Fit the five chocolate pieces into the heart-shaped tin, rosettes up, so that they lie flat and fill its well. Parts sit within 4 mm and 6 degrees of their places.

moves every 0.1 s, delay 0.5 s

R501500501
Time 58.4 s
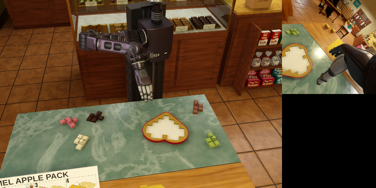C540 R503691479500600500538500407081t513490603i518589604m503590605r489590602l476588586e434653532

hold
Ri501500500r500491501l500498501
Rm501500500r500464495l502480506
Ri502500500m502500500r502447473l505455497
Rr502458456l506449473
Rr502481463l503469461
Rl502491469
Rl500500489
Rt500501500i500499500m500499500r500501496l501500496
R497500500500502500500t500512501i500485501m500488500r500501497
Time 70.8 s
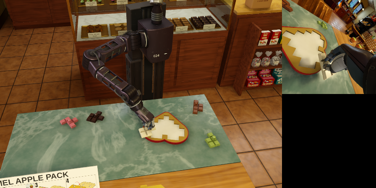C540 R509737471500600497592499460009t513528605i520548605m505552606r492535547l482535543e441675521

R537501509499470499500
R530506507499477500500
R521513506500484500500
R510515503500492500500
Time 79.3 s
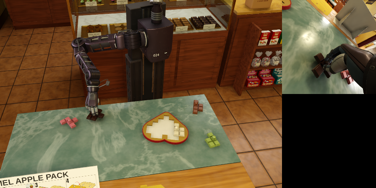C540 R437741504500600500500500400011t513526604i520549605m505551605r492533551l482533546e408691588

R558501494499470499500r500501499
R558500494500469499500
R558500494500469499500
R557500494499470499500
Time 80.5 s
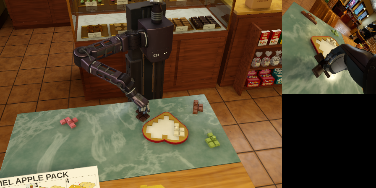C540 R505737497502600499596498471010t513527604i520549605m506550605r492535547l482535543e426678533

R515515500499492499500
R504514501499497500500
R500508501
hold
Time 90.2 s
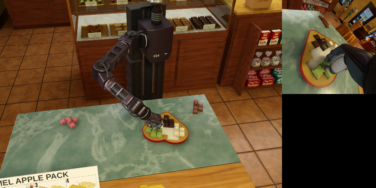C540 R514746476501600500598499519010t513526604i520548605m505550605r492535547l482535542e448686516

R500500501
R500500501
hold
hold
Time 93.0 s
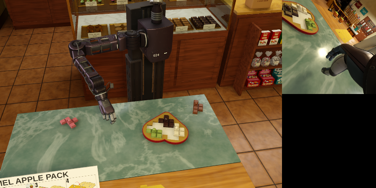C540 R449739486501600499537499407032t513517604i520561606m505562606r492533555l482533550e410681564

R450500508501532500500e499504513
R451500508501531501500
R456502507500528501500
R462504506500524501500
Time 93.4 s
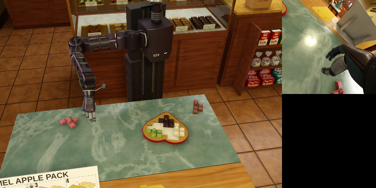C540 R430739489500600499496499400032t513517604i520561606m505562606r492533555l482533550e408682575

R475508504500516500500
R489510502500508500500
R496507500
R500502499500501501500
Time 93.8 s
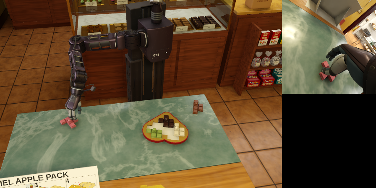C540 R406740493500600500449500414032t513517604i520561606m505562606r492533555l482533550e407683580

R502500500
hold
R501501500t500505500i500494500m500494500
R502508500
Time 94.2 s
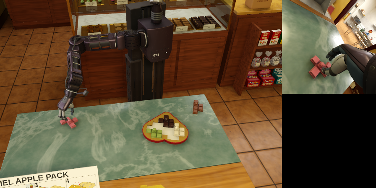C540 R401743494501600500439500421032t513517604i520561606m505562606r492533555l482533550e408684579

R503515499501500499500t500505500i500494500m500494500
R503515499t500504500i500494500m500494500
R502510500500500500500t500504500i500494500m500494500
Rt500504500i500494500m500494500
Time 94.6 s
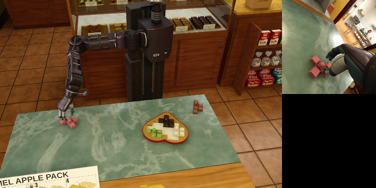C540 R401743494500600500439500421029t513518604i520560606m505560606r492533555l482533550e408684579

R501500500t500504500i500493500m500494500
Rt500502499i500498499m500498499
Rt500507498i500497498m500498498r500500499
Rt501512496i499496498m500496497r500500498l500500498
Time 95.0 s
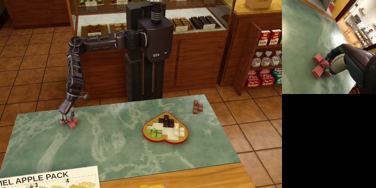C540 R401749494501600500439501421015t513524605i520552606m505552606r492533555l482533550e408684577

Rt501513496i499495498r500500497l501500498
Ri499494498m500494498
Rr500500498l501500498
Rr500500498
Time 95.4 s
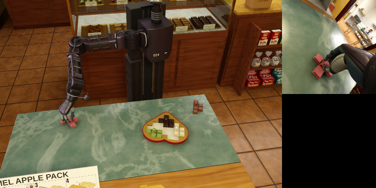C540 R401749494501600500439500421012t513524605i520549606m505550606r492533555l482533550e408684577

Rr500500498l500500498
hold
Rr500500498l500500498
R502500499
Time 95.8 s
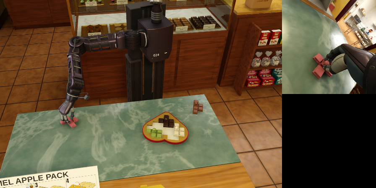C540 R401749494500600500439500421010t513526604i520549605m506549605r492533552l483533547e408684577

hold
Rt502512497r500501499l500501499
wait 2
R502489500r499501499l500501499
R504479499500499500500
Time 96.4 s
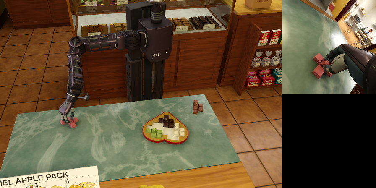C540 R401749494500600500439500421010t513526604i520549605m506549605r492533549l482533544e408684576

R513472498500494500500e499500507
R525471497500488500500e500501503
R542480494500480501500i498494498r500501499e500500500
R555492491500474501500
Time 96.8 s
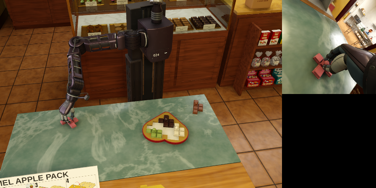C540 R402747493501600500439500421010t513526604i521549605m506549606r492534548l482534543e408684577

R562499490500470500500
R564499489500468500500
R564499489500469500500
R565500490500469500500
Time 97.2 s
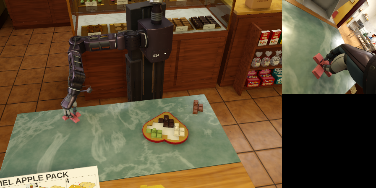C540 R412737492500600500454500411010t514526604i520549605m506549606r491535547l482535543e408683578

R565500490500468499500
R564500490499469499500
R564499490499469499500
R564500490500469500500
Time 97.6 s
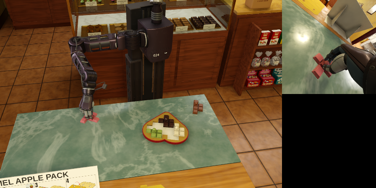C540 R438736488499600500497500400010t514526604i520549605m506549606r491536547l482535543e409682570

R564500490500469500500
R563499490499469499500
R564499491499469499500
R564500491499469500500e537496454
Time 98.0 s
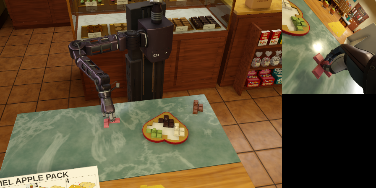C540 R466737483500600499543499410010t514526604i520549605m506549606r491536547l482535543e413681555

R563500490500469500500e542494456
R562499490499469499500
R562499491499469499500
R559500492499471500500
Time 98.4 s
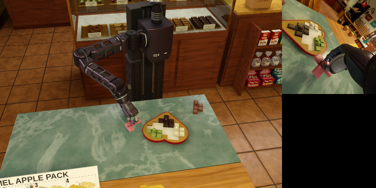C540 R497737479501600499583499444010t514526604i520549605m506549606r491536547l482535543e425681535

R547506495499477500500
R533512497500484499500
R516515499500492499500
R505514500499497500500
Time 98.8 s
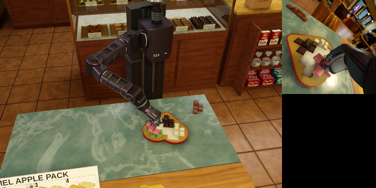C540 R520737474502600499598498481010t514526604i520549605m506549606r491536547l482535543e446681517

R500508501
hold
hold
R501499501
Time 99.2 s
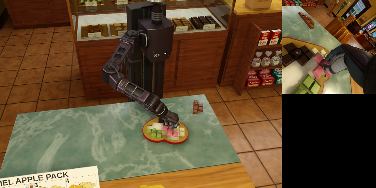C540 R536742472502600500600498506010t514526604i520549605m506549606r491536547l482535543e462687511

Rt500512496r500501500
R500500502499498501500
R499502502499497501500
R499503502499497501500
R500504502
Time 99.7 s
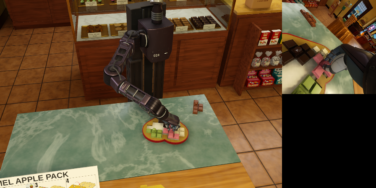C540 R535744472502600499600498507010t514526604i520549605m506549606r491536547l482535543e462688511

R501504501
R501504501
R500504501
R500503501e500498500
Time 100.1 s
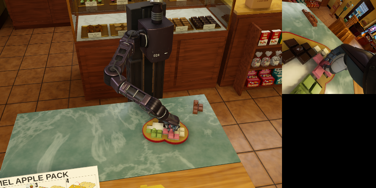C540 R535745473501600498599499510010t513526604i520549605m506549606r491536547l482535543e463688510

R500503501
R500503500
hold
R501500501
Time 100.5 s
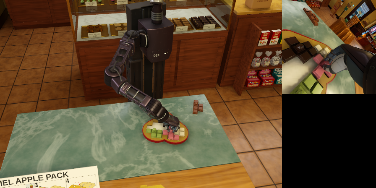C540 R535747473501600498599499510010t513527604i520549606m506549606r491536547l482535543e463689510

hold
R500500500
hold
hold
R501500501
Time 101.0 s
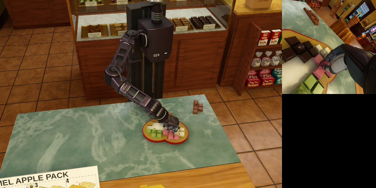C540 R535747473501600498599499511010t513527604i520549606m506549606r491536547l482535543e463688510

hold
R502499503500502500500
R502499504500503499500
R501499503501502498500
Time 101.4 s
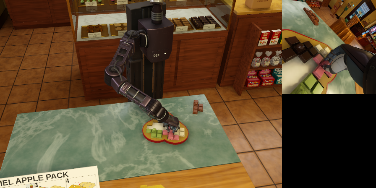C540 R535747472501600498599499510010t513527604i520549606m506550606r491536547l482535543e463688510

R500500501503501497500
R499501500504501495500
R499502499504500495500
R499502499503499497500
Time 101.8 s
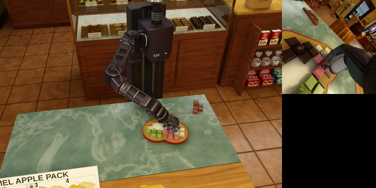C540 R535747473501600498600499508010t513527604i520549606m506550606r491536547l482535543e462688511

R500501499502499498500
hold
R500500501
hold
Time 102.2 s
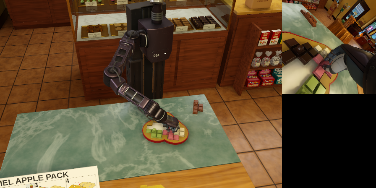C540 R535747473507600503599493507010t513526604i520549606m506550606r491536547l482535543e462691511

Rt502511497m499493497
R500500501t501508498i499495499m499495498
Rt500503499i500498499m500498499
R500499501t500499500i500501500m501501500
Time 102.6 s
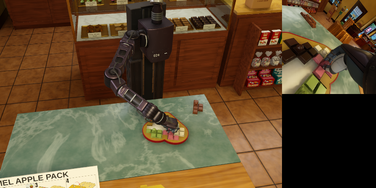C540 R535748472509599505599491508010t513527604i520549606m505549606r491536547l482535543e462692511

Rt500497500i500503500m501503500
R500498501t500495500i500505500m500505500
R501490501t500489500i500512499m500512499r500498502l500499503
R502482502500501500500t500488500i500509499m500509499r500499503
R506479508500503501500t500495501r500498505l500498505
R511482516499507501500t500501500i500501500m500501500r500500504l500500503
R521489528499513502500r500500502e492480501
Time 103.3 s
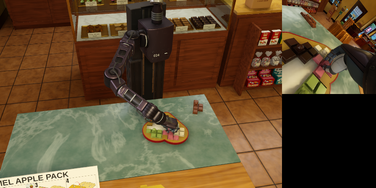C540 R535747472509599505599491508018t513523604i520554606m506554606r491536547l482535543e462692511

R530495539499518502500r500500502l501500501
R532499543499520502500
R531500542500519502500r500500502l500500501
R532500543501519502500l500500501e518503494
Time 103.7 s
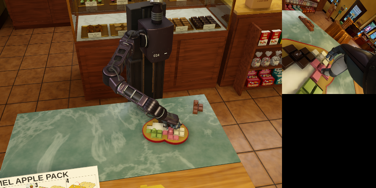C540 R537740475508600504600492502033t513515605i520562605m506562605r492534552l481533548e460687511

R535500547500522502500r500500501
R538499548500524501500
R540497549500525501500r500499501e556508493
R538500547500524502500e565502497
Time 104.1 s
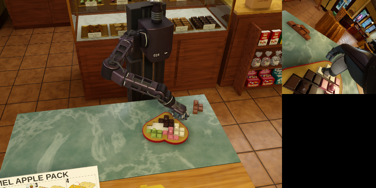C540 R551739494504600501596496473032t513517604i520561605m506562605r492534554l482533549e463677510

R534502543500521502500e568492503
R525506534501516501500e557487507
R515510520500510501500e538489507
R507510510500505500500e521492505
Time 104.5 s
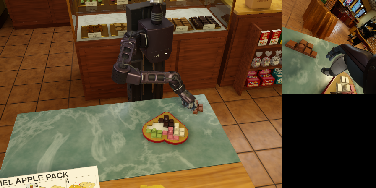C540 R565739512502600500584498445032t513517604i520561605m506562605r492534555l482533549e480683507

R502505504500502500500e508495502
R500501501e502500499
hold
hold
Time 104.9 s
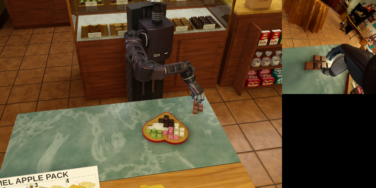C540 R576742527500600500568500427032t513517604i520561605m506562605r492533556l482533549e504679509

hold
hold
R500500501
hold
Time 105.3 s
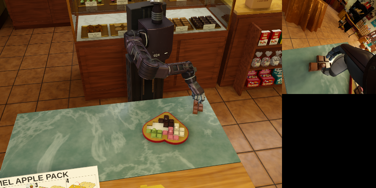C540 R576743527500600500567500426032t513517604i520561605m506562605r492533556l482533549e506678510

hold
R500508501t499504500i500496500m500495500l500499501e503500501
R500516501501500500500e506499502
R501515501t500504500i500496500m500495500e506501502
R501509501500500500500t500503500i500496500m500495500
R500505501t500503500i500496500m500495500
Rt500503500i500496500m500495500
Rt500503500i500495500m500495500
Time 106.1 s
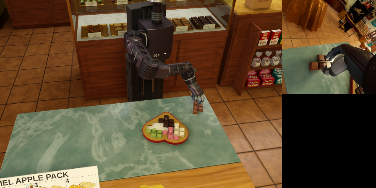C540 R576747527500600500567500426026t513520604i520558605m506558605r492533556l482533550e507678510

Rt500503500i500495500m500495500
Rt500499500i500495500m500499500
Ri500495500
Ri500495500m500501500
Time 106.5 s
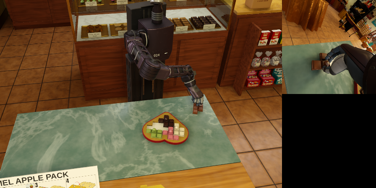C540 R576749527500600500567500426017t513523604i520554605m506552605r492533556l482532550e508679510

Rt500502500i500498500m500499500
Rt501507499i499499499m500497499r500500499l501501499
Rr500500497l501500498
R500498501t501507499i499498499m499497499l501500498
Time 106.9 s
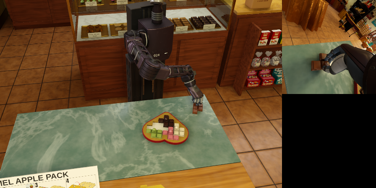C540 R576749527500600500567500426014t513523604i520548606m506550605r492533556l482532550e508679510

R500490501t500508498i499496498m499496498l500500498
R499480500500499500500r500500498l500500498
R492472495500494500500t500508498i499495499m500494498r500500498
R484470490499488500500t501509498i499495499r500500498l501501498e469473495
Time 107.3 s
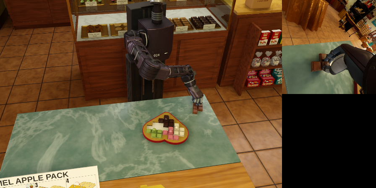C540 R576749527500600500567500426012t513524604i520548605m506549605r492533554l482533549e508679510

R473480482499479500500t501510497m500493497r500500498e450477494
R465492475500473500500t501512497i499494498r500500498l500501498e437485496
R459499471500469500500r500500498l500500498e436486502
R460500473500469500500r500501498l500500498e446481507
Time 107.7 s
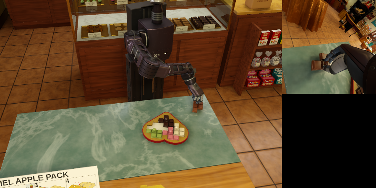C540 R575742526500600500570500428011t513525604i520547605m505549605r492533552l482533547e504674509

R470499479500476499500e467478509
R481499486499483499500e486478508
R485500490500486500500e495479507
R484499489500487500500r500501499l500501499e497480507
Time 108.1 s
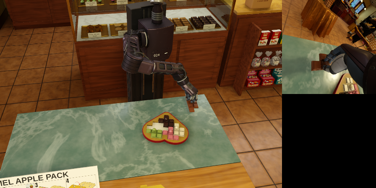C540 R561737516500600500591500458010t513525604i520547605m505549606r492533549l482534545e480666508

R483499487499487500500e488496504
R480499484498484500500e468529500
R475500483500480500500e458550500
R469500480500477500500r499501499
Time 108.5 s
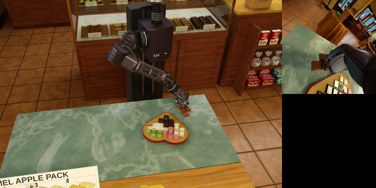C540 R549737508501600500599499489010t513525605i520547605m505549606r492534548l482534543e471657511

R465500476500473500500
R463499474500469499500
R462499473500468499500
R463501473499470499500e509507496
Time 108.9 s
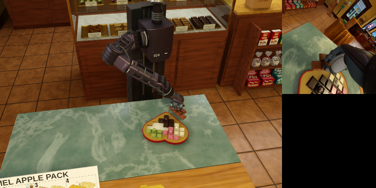C540 R541737501502600500599498510010t513525605i520547605m505549606r492535547l482535543e459666512

R471507479499476499500e513505494
R481513486499483500500e513507495
R491516494500491501500
R498514499
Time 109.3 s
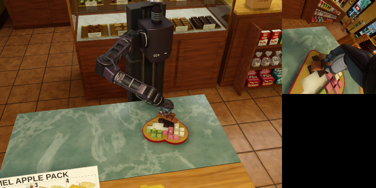C540 R525737490503600501586497550010t513525605i520547605m505549606r491536547l482535542e453677513

R500508501
R501502501499500501500
hold
hold
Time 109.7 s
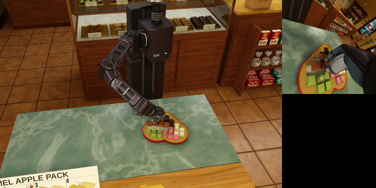C540 R515742483504600502571495571010t513525605i520547605m505549606r491536547l482535542e458680511

R500499502
hold
R500500501499500499500
R499502501499499498500
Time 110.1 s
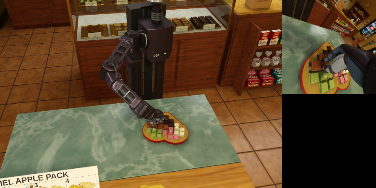C540 R515744483503600502570496571010t513525605i520547605m505549606r491536547l482535542e459682511

R499503501499498498500
R499504501
R500504501
R501503501
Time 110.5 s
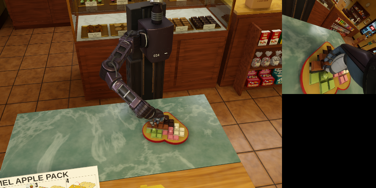C540 R515744483504600501570496571010t513525605i520547605m505549606r491536547l482535542e458682511

R501503501
R500504502
R500503502
R500499501
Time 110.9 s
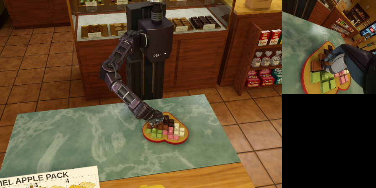C540 R515746483506600501569496572010t513525605i520546605m505549606r491536547l482535542e458683511

hold
hold
hold
hold
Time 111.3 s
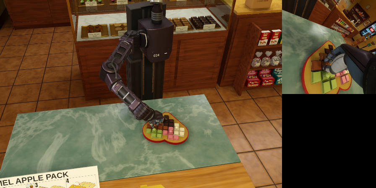C540 R515747483506600500569496572010t512525605i520546605m505548605r491536547l482535542e458683511

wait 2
R501499501
R502499500500501500500
R502499500498501499500
R501500501496501498500
R500500503494500498500
R499501504494500498500
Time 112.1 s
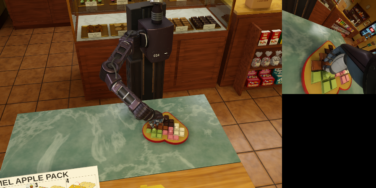C540 R515747483506600501569496572010t512525605i520546605m505549605r491536547l482535542e458683511

R500502503495500498500
R500502503497500499500
hold
R500500502499500500500
